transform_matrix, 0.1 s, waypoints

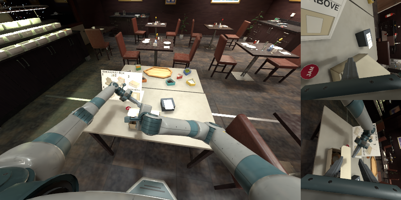R 510 142 1067, 66 41 -63, 73 -15 67, 63. L 717 194 902, 1 -74 -67, -3 -67 74, 0. Base. Camera 137 12 1578, 69 9 -72, 13 -99 0
right matrix: -0.182 0.726 0.663 0.510 0.901 -0.146 0.407 0.142 0.393 0.672 -0.628 1.067; gripper: 0.063
left matrix: 0.999 -0.032 0.010 0.717 -0.014 -0.669 -0.743 0.194 0.030 0.743 -0.669 0.902; gripper: 0.000
base: 0.000 0.000 0.000

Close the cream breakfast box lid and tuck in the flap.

right matrix: -0.248 0.757 0.604 0.529 0.907 -0.037 0.420 0.119 0.340 0.652 -0.678 1.063
left matrix: 0.999 -0.031 0.012 0.718 -0.012 -0.671 -0.741 0.194 0.031 0.741 -0.671 0.902; gripper: 0.002
base: 0.000 0.000 -0.001
